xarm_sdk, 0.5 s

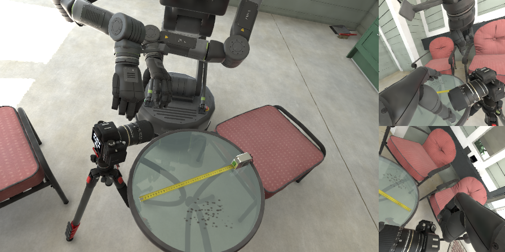R 669 -161 758, 20 -14 -97, 92 37 14, 0, tips 21 44 80, 17 48 125, 6 43 75, -10 40 66, -22 39 60. L 524 -124 694, 56 -15 -82, -71 -60 -37, 96, tips 15 13 123, 21 -106 124, 4 -106 126, -13 -107 122, -28 -104 102. Camera 1098 -70 1244, -65 12 -75, -1 99 17
right.set_servo_cartesian([669.4, -160.6, 757.9, 171.9, 11.9, 110.3])
right.set_gripper_position(0)
right.move_thumb(21.0, 44.2, 80.3)
right.move_index(17.1, 48.1, 124.6)
right.move_middle(5.9, 43.3, 74.5)
right.move_ring(-10.2, 40.1, 66.0)
right.move_little(-22.3, 39.1, 59.6)
left.set_servo_cartesian([524.0, -123.6, 694.2, -155.6, -26.4, -60.8])
left.set_gripper_position(850)
left.move_thumb(15.1, 12.6, 122.9)
left.move_index(21.0, -105.8, 124.2)
left.move_middle(3.8, -106.4, 125.6)
left.move_ring(-12.7, -106.8, 121.6)
left.move_little(-27.9, -104.1, 102.4)

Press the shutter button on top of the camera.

finish()
